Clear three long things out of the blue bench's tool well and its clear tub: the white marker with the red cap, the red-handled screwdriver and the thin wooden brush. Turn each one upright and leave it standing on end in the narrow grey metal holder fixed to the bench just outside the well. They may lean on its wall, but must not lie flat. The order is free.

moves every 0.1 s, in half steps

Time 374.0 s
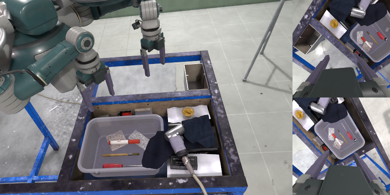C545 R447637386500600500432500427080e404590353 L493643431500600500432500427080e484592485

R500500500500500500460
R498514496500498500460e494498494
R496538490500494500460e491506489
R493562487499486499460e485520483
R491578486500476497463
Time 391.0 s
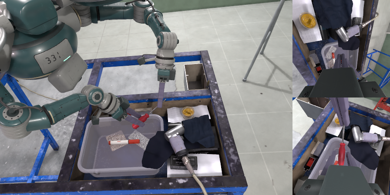C545 R476673392555582517529500404034e398612351 L494661397481589459499458409001e486602474

hold
R491490497 L506496508501500496500
R476470493 L517490522503500489500
R453462497500504508500 L528482532505500480500
R431472506499510521500 L533474537505500472500
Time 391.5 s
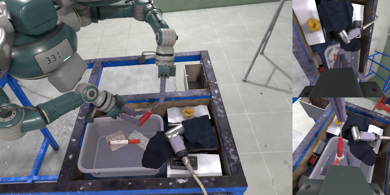C545 R471668391554583516529500404034e396609348 L497659401488591460496460409004e486601477

R418494513499516530500 L535470539508500466500
R420518517498518534500 L535470542510502463500
R431544514497520535500 L536474540510502463500
R448566511495520537500 L538474542510502463500
R463578506495522537500 L535478542512500462500
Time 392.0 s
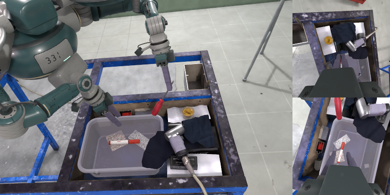C545 R453675394530595508512504401034e398609349 L506652411517593468484470406004e484596485

R476582502494522536500 L535480542513500463500
R483584500494518530500 L536484540513500463500
R490582499495514523500 L538488542515500464500
R494576500496508513500 L535492542516500466500
R497566500497504506500 L534494543518500464500
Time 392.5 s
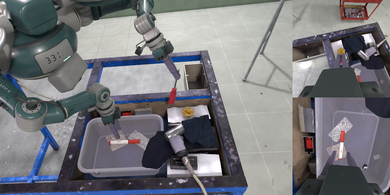C545 R449696395507600500497501400034e404618361 L515648422547586479477489403004e482596490

R500552500 L534496543518500464500
R501534499 L533498540518498467500
R501520499 L532498539516498469500
L528500535516498471500
R500502500 L525500535514498477500
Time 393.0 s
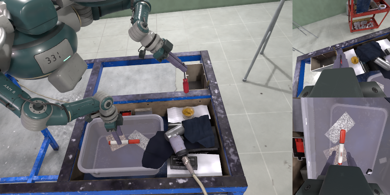C545 R449704395507600500497500400034e404622364 L523647431568572490477508403004e481597492

L526500536510498484500
L526500536
L520500528503500497500
L513500518
hold
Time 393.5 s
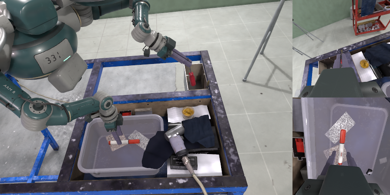C545 R449704395507600500497500400034e404622364 L529647439575566495479517404004e478597497

hold
hold
R500508500 L499524499
R501514501 L500550500
R501518501 L500574500
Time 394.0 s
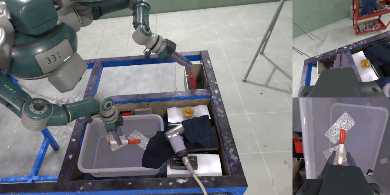C545 R449705395507600500497500400034e404623365 L529650440575566495479517404004e479599496

R503516500 L500582500e511516477
R501516499 L499584499e511520474
R501514499 L500578500
R500512500 L499572501
R500512500 L499558501
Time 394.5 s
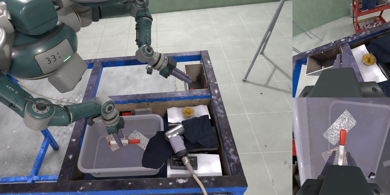C545 R449709395507600500497500400034e404625367 L529671440575566495479517404004e481605490

R501512501 L499542499
R501510501 L500528500
L500514500
hold
hold
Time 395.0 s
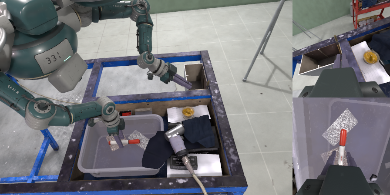C545 R449711395507600500497500400034e404626368 L529679440575565495479517404004e481607488

hold
R499500499500500500475 L500502500499500501530
hold
hold
hold
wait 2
